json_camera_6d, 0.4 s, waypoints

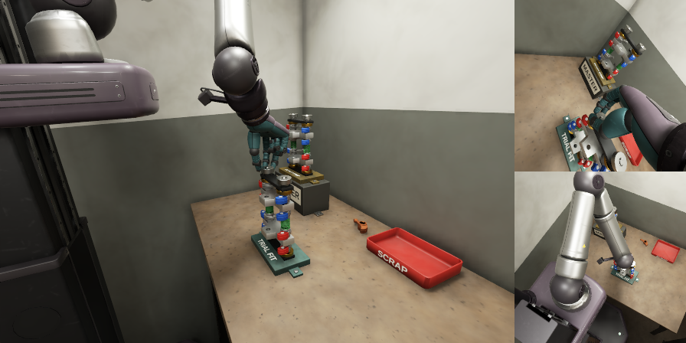R 19 -10 565, 5 95 31, 51 -29 81, 7, tips 29 41 120, 23 60 124, 6 66 125, -10 43 56, -22 41 51. Base. Camera 372, -6 -95 -30
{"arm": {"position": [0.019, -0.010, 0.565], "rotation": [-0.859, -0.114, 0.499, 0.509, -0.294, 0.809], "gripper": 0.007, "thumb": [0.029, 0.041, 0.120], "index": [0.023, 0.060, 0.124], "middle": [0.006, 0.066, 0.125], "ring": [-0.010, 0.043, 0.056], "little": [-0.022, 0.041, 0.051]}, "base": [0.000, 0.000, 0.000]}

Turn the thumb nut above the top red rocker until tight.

{"arm": {"position": [0.023, -0.010, 0.560], "rotation": [-0.778, -0.147, 0.612, 0.626, -0.270, 0.731], "gripper": 0.000, "thumb": [0.018, 0.053, 0.116], "index": [0.022, 0.049, 0.120], "middle": [0.006, 0.051, 0.120], "ring": [-0.010, 0.043, 0.056], "little": [-0.021, 0.041, 0.052]}, "base": [0.000, 0.000, 0.000]}
